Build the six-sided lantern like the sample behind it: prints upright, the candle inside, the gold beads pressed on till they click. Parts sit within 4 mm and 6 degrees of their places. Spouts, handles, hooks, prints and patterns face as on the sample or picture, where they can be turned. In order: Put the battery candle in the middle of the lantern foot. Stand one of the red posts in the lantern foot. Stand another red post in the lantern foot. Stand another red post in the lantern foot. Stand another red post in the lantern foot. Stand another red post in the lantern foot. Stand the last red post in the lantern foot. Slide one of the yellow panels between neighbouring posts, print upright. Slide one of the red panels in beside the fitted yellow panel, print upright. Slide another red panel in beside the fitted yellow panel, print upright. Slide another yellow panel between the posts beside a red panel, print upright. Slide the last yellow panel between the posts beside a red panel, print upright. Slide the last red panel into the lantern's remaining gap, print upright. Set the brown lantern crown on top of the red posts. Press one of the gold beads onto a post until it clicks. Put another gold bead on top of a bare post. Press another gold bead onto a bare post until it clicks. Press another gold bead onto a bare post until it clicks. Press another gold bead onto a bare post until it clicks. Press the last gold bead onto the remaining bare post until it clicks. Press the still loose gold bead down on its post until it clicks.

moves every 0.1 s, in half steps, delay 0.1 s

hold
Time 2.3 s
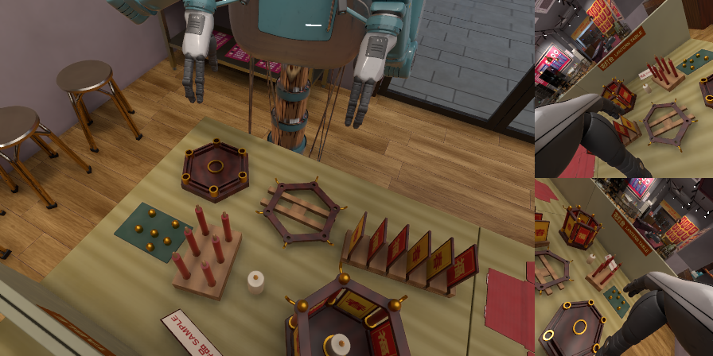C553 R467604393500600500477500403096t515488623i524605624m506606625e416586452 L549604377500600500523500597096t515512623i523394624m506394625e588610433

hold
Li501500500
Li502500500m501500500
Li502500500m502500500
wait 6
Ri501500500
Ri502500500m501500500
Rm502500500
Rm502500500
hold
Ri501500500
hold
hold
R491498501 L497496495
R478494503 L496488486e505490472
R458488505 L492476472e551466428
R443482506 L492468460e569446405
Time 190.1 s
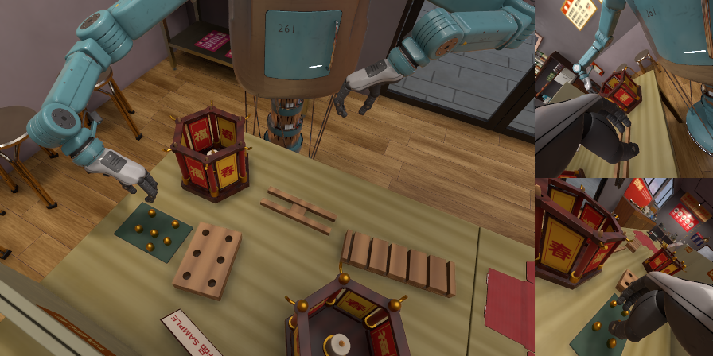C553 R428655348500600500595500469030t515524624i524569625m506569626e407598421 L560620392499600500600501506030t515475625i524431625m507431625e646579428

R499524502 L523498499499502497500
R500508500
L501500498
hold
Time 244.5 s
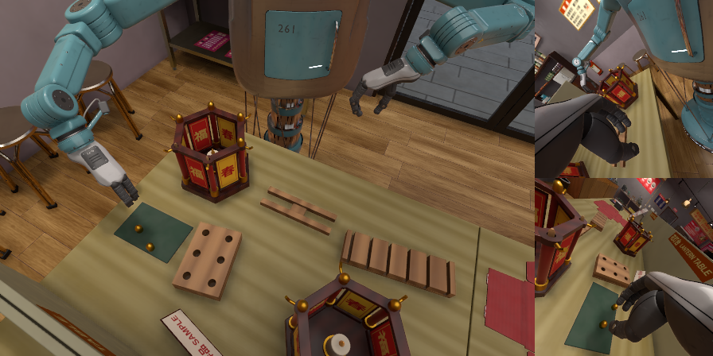C553 R422647341501600501568500427028t515525624i524568626m507568625e402593426 L565620392500600500600500505030t515475625i524431625m507431625e648578430

R502560475499502502500
R502544488
R501524496
hold
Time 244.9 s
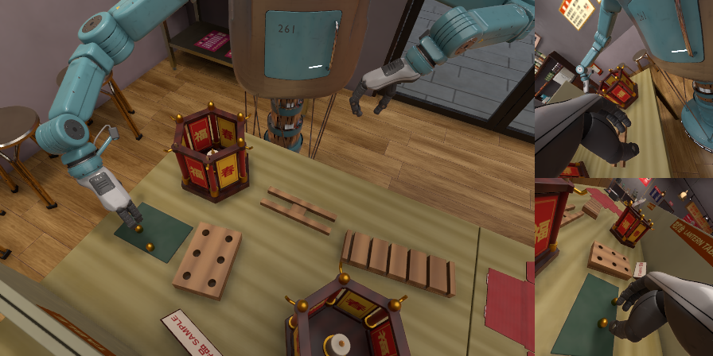C553 R423659336500600501567500426028t515525624i524568626m507568625e406598422 L565620392500600500600500505030t515475625i524431625m507431625e648578430

hold
hold
hold
R498512499
R497526497498500499500
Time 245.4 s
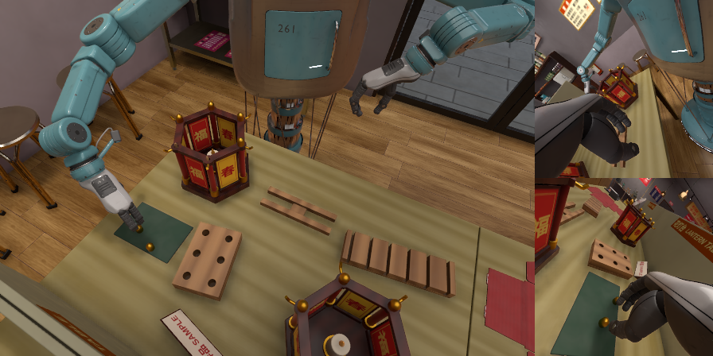C553 R423659336500600500567500426028t515525624i524568626m507568625e407599422 L565620392500600500600500505030t515475625i524431625m507431625e648578430

R499542497
R500550500
R500546500
R500534500
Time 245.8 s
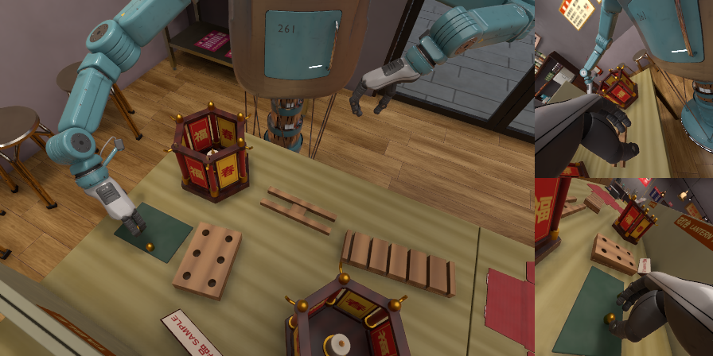C553 R423668336500600499567499426028t515525624i524568626m507568625e410603420 L565620392500600500600500505030t515475625i524431625m507431625e648578430

R500518500
hold
hold
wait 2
Rt500505500i500494500m500495500
